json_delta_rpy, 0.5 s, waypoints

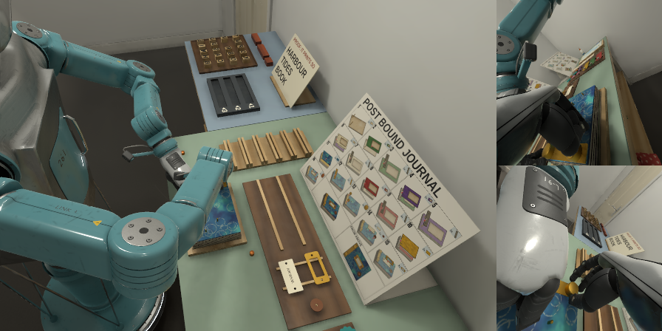R 501 -59 61, 1 3 -100, 34 94 3, 16, tips 11 31 124, 29 65 126, 4 58 124. L 407 -97 53, 12 -22 -97, -48 84 -25, 0, tips 21 -44 80, 19 -38 120, 6 -44 75. Base. Camera 425 -648 781, 17 65 -74, 97 -25 1

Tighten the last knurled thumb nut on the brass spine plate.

{"right": {"position": {"x": -1.1, "y": 0.4, "z": -0.6}, "rotation": {"roll": -0.1, "pitch": 0.1, "yaw": 0.1}, "grip": 0.34, "thumb": {"thumb_x": 4.7, "thumb_y": -8.5, "thumb_z": -0.1}, "index": {"index_x": -6.9, "index_y": 4.9, "index_z": -0.6}, "middle": {"middle_x": 0.7, "middle_y": 12.2, "middle_z": 0.8}}, "left": {"position": {"x": 0.9, "y": 1.8, "z": -5.2}, "rotation": {"roll": 0.4, "pitch": 0.0, "yaw": 0.1}, "thumb": {"thumb_x": 0.0, "thumb_y": -0.1, "thumb_z": -0.2}, "index": {"index_x": -1.0, "index_y": -2.9, "index_z": 1.9}, "middle": {"middle_x": 0.0, "middle_y": 0.0, "middle_z": -0.1}}, "base": {"forward": 0.0, "left": -0.2, "turn_left": 0.0}}
